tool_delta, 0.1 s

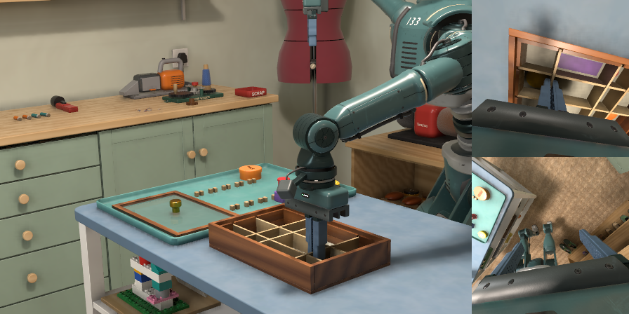R 207 173 2058, 0 100 0, 7 0 100, 110. L 124 461 1178, 0 100 0, -60 0 80, 3. Base. Camera 495, -1 24 97, 100 3 0

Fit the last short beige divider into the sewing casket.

R500500500 L500500498500500500511 B500500500
